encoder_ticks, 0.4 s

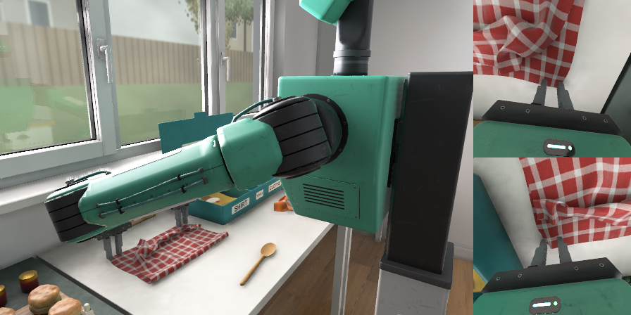R joints 72 18 -96 72 77 -74 56, 655 -72 14, 0 0 -100, 0 100 0, 22. L joints 67 31 -85 73 73 -78 39, 674 209 14, 0 0 -100, 6 100 0, 22. Torso joints 687. Base. Camera -148 732 543, 55 -80 -24, -82 -57 0
2872,2255,957,2864,2924,1204,2688,22,2805,2403,1086,2880,2874,1166,2493,22,687,0,0,2048

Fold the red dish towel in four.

2869,2253,955,2860,2923,1207,2686,18,2802,2401,1085,2875,2873,1169,2491,18,687,0,0,2048
